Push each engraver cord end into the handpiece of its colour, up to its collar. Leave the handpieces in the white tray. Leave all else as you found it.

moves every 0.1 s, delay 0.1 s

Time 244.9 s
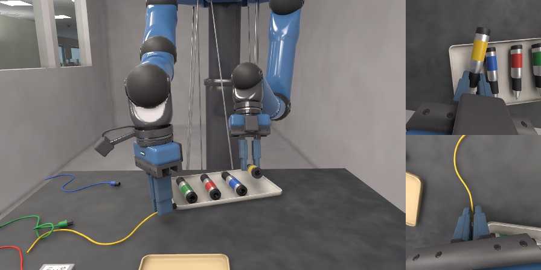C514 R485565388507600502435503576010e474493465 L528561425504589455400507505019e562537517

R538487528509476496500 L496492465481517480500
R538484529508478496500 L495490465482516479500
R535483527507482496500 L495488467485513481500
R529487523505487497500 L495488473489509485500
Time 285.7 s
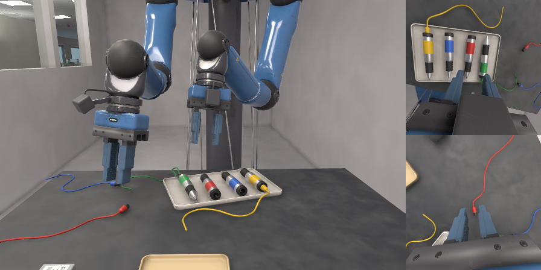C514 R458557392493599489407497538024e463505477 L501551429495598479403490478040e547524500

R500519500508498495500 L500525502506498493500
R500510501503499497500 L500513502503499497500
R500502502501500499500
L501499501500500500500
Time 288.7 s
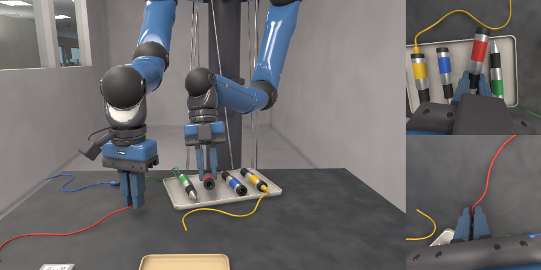C514 R470566394502600507407499537010e468493468 L504565419508591459401512505019e548526505

R538480519509503498500 L504483466478521483500
R531479520508502498500 L502480468481518484500
R524481517506501499500 L501481474486512487500
R515487511 L500486482491507492500
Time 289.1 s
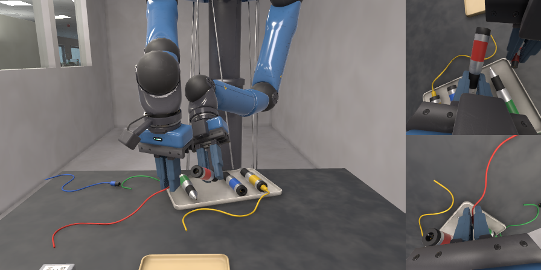C514 R486558401505598519408497540010e474495470 L505558405512572432412539525019e548527505

R507494504 L500493492
R501499501501501500500
hold
hold
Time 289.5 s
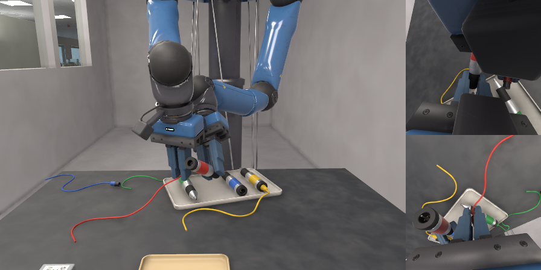C514 R489556403505598521409496541010e475495470 L505555401513568428415545527019e548526505

hold
R495496499498500494500 L497494510503501506500
R488492497496501487500 L494487521506502512500
R479491494495503481500 L492478529509501518500
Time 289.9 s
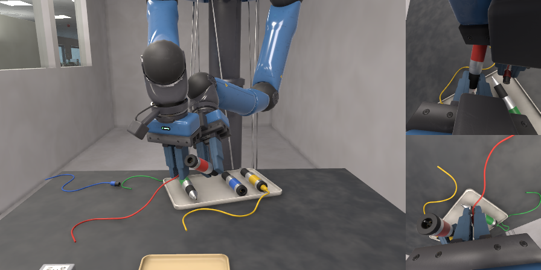C514 R486554402514597518409505541010e471498471 L504552406505572431411536530019e550528507

R473491491494504476500 L489471535511501522500
R475490491493504473500 L488467537514501523500
R480489493492504473500 L489468537516501523500
R490489498492504473500 L490470536518501524500
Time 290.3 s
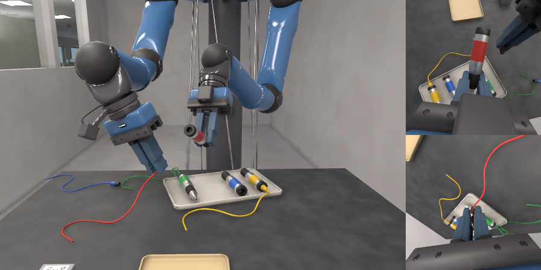C514 R476550398550586507421543543010e456501474 L499539421479581446406498534019e554529510

R500488503492504472500 L491472536520501525500
R512485510491504472500 L493476535523501524500
R522484516491505473500 L494481533525501524500
R530485521492505475500 L496487529527501523500
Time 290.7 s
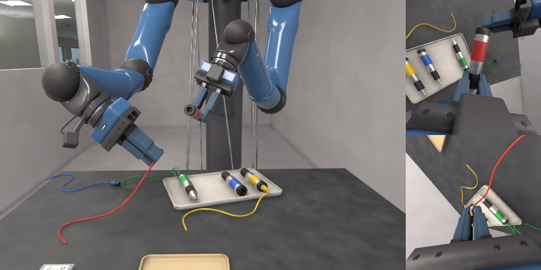C514 R480544402581559493448576540010e451511485 L496529436448581473415454527019e557529508

R533486524493504477500 L500494524529501522500
R530488523494502482500 L503501516530502520500
R523491519496501488500 L504506509530503518500
R513496511 L504505501525503514500
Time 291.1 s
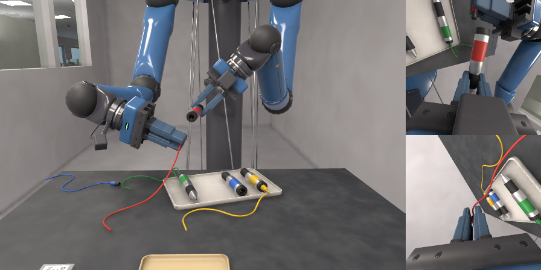C514 R492538412593535484472590534010e454522499 L496529444425566509434425502019e562529505

R504499504500500498500 L504503496519503510500
R500499503 L502501496510502505500
R500500504 L500500498503500502500
R501499504
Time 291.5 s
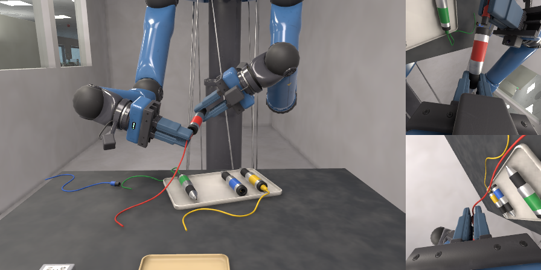C514 R493538413593533484474590534010e455523501 L497530442420556522441420489019e563528501

hold
hold
hold
L500500500
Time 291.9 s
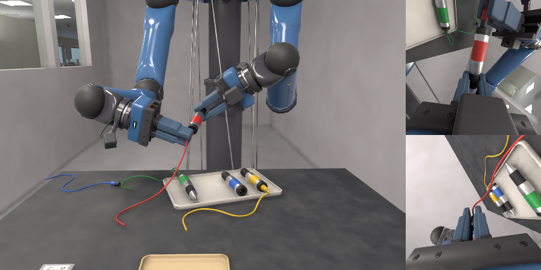C514 R493538414593533484474590534010e455523501 L497530442420556521442420489019e563528501

hold
hold
R500499501
R500498501
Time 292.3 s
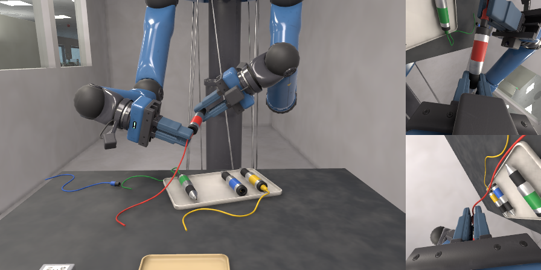C514 R493538414593533484474590534010e455523501 L497530443420556521442420489019e563528501

R501498503
R501498505
R501498505
R501498505500500500500
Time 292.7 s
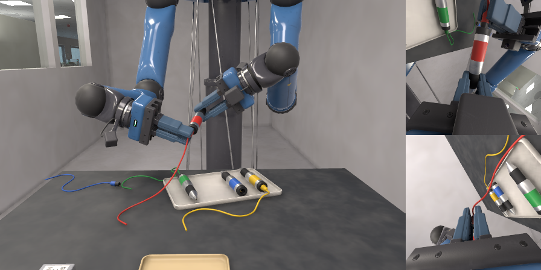C514 R493537415593533484474590534010e455524502 L497530443420555522442419490019e563528501

R502498506
R502497507
R503497508
R503497508
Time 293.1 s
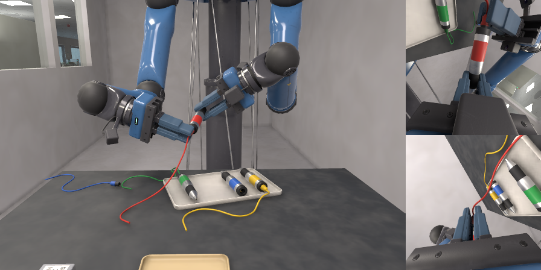C514 R494537417593534483473590534010e456525505 L497530443420555522442419490019e563528502

R503497508
R502497508
R503497509
R500500500500500500500 L500499500500500500500
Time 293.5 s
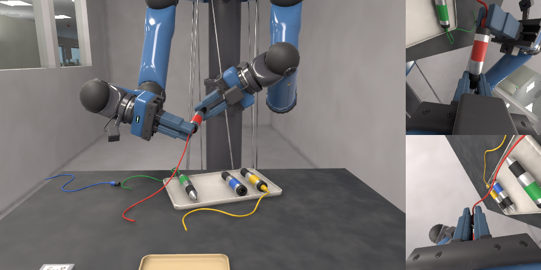C514 R494536418592534482473590534010e456526507 L498529444420555523442419490019e563528502

R501500499500499499500
hold
L500500500
hold
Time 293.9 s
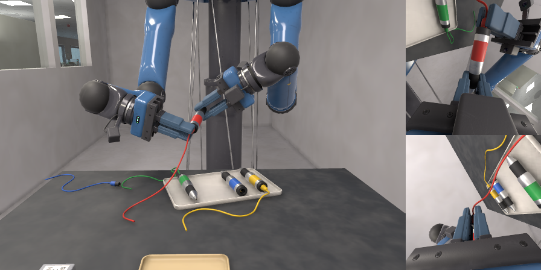C514 R494536418593533483474590534010e456525506 L497529443420555522442419490019e563528502

hold
R501500501500499500500
R501500500
R500500499
R500500499
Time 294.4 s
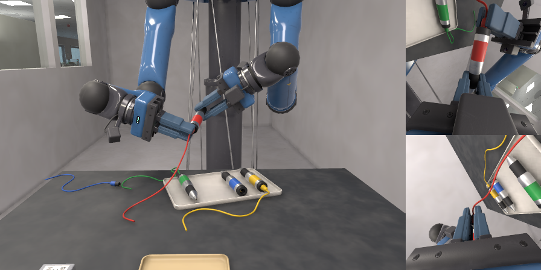C514 R494536418593533484474590534010e456525505 L498530443420555522442419490019e563528502

hold
hold
R500500500500500500514
hold
hold
